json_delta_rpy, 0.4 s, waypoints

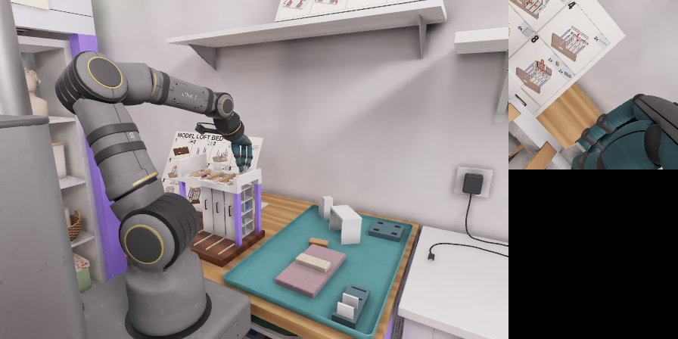R 468 127 212, 3 -2 -100, 100 0 3, 1, tips 13 32 106, 21 46 106, 6 46 106. Base. Camera -244 -393 438, 80 54 -26, 56 -83 -2

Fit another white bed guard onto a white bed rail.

{"arm": {"position": {"x": -0.1, "y": 0.1, "z": -1.2}, "rotation": {"roll": -0.1, "pitch": 0.0, "yaw": 0.0}, "grip": 0.11, "thumb": {"thumb_x": -0.1, "thumb_y": -4.4, "thumb_z": 0.0}, "index": {"index_x": -0.2, "index_y": 5.2, "index_z": -0.1}, "middle": {"middle_x": 0.0, "middle_y": 5.1, "middle_z": -0.1}}}
